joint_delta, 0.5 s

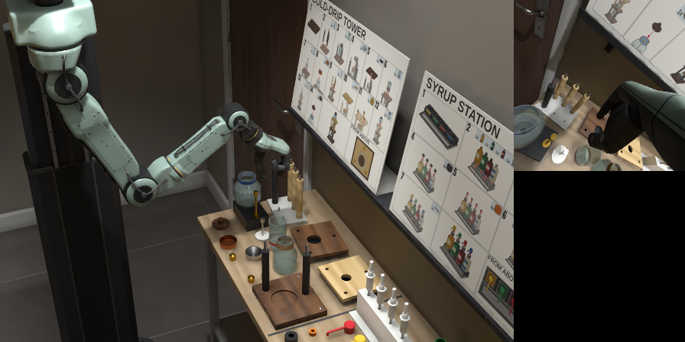R joints -93 18 105 -4 -87 3, 44 588 238, 2 -1 -100, 3 100 -1, 20, tips 19 29 149, 20 83 150, 8 53 90, -14 49 80. Torso joints 757. Base. Camera 1899 -165 1520, -79 30 -54, 36 93 -1

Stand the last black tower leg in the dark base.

R433585355579565400501t500500500i499501500m500500500r500500500 B500500500
